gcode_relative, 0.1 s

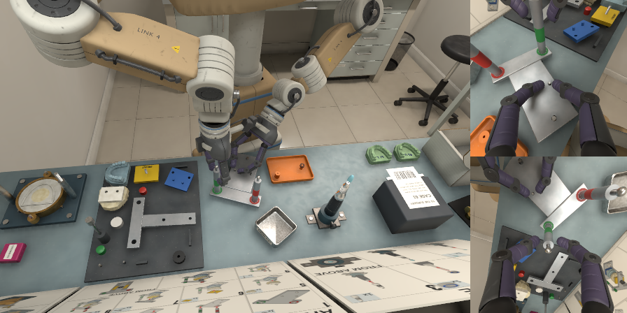R 319 -232 91, 0 0 -100, 100 4 0, 27, tips 0 -22 146, 0 21 146. L 280 -152 26, 24 -71 -66, -95 -32 0, 11, tips 0 14 146, 0 -14 146. Base. Camera 677 -378 630, -55 30 -78, 44 90 4

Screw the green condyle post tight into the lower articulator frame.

T1 G91 G1 X0.4 Y-0.9 Z7.0 A0.3 B-0.1 C-0.2 S27.5
T2 G91 G1 X0.2 Y-0.2 Z2.9 A0.0 B0.0 C0.0 S23.4
